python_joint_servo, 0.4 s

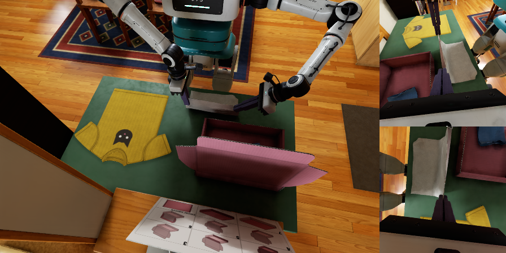R joints 120 7 -130 100 -59 45 -18, 422 5 105, 3 15 -99, 100 -1 2, 2. L joints 91 73 -110 102 134 -56 -83, 420 227 109, 2 -71 -71, -100 -1 -2, 2. Torso joints 326. Base. Camera 968 180 903, -46 -15 -87, -22 97 -5
right.servo_j([2.091, 0.115, -2.276, 1.749, -1.030, 0.783, -0.317])
right.gripper.move(0.002)
left.servo_j([1.596, 1.279, -1.917, 1.787, 2.331, -0.969, -1.444])
left.gripper.move(0.002)
torso.move(0.326)
base.move(0.000, 0.000, 0.000)

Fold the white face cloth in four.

right.servo_j([2.171, 0.099, -2.299, 1.886, -1.087, 0.706, -0.183])
right.gripper.move(0.000)
left.servo_j([1.599, 1.388, -1.911, 1.916, 2.269, -0.944, -1.429])
left.gripper.move(0.000)
